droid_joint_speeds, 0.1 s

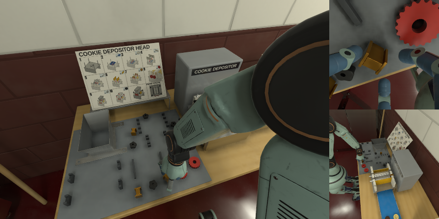R joints -14 7 140 11 25 153, 251 101 823, -7 12 -99, -86 -51 0, 52, tips 0 -40 147, 26 15 147, -28 16 147. Torso joints 184. Base. Camera 56 186 1437, 68 -21 -70, -29 -96 0

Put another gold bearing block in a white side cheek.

[0.00, 0.00, 0.00, 0.00, 0.00, 0.00, 0.68, 0.000, 0.000, 0.000, -0.014, -0.008, 0.000, 0.014, -0.011, 0.000, 0.000, 0.000, 0.000, 0.00]
